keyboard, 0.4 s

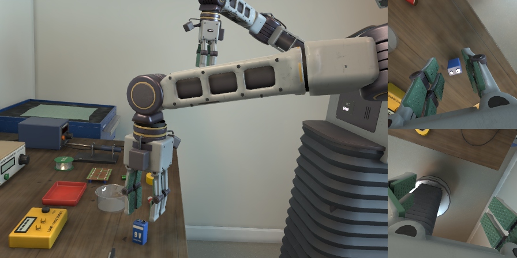R 41 50 1082, 0 100 0, -8 0 100, 112. L -69 314 601, 0 100 1, 94 0 -35, 42. Camera 389, 2 23 97, 100 -10 0

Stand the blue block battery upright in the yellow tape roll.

L> f27 s1
